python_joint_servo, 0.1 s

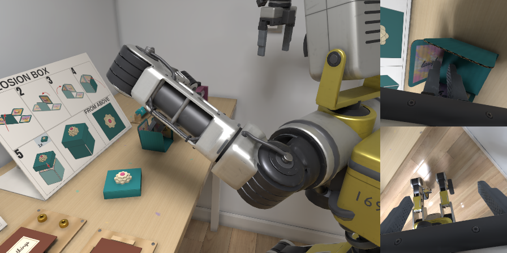R joints 158 34 -123 90 -38 103 -134, 358 -187 292, 0 0 -100, 0 -100 0, 110. L joints 121 22 -125 98 -96 74 18, 534 160 39, 43 31 -85, -69 -49 -53, 13. Torso joints 231. Base. Camera -167 557 462, 70 -55 -45, -62 -78 0
right.servo_j([2.758, 0.598, -2.147, 1.572, -0.662, 1.805, -2.347])
right.gripper.move(0.110)
left.servo_j([2.115, 0.388, -2.188, 1.706, -1.670, 1.286, 0.311])
left.gripper.move(0.013)
torso.move(0.231)
base.move(0.000, 0.000, 0.000)

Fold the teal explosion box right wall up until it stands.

left.servo_j([2.104, 0.441, -2.098, 1.587, -1.451, 1.333, 0.094])
left.gripper.move(0.021)
